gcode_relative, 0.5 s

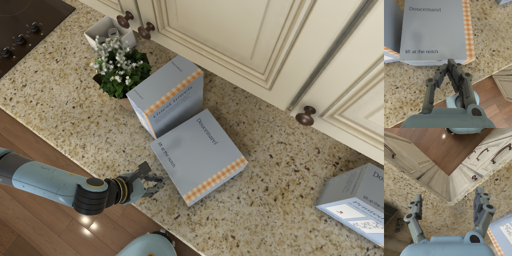R 515 -241 186, 0 0 -100, 0 100 0, 104. L 278 365 159, 62 17 -77, 32 -95 4, 0. Camera 358 203 931, 5 37 -93, 98 -20 -2

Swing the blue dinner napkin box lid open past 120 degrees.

T1 G91 G1 X-0.3 Y-0.5 Z0.0
T2 G91 G1 X-28.4 Y8.6 Z-41.5 A0.6 B1.1 C5.3 S0.2
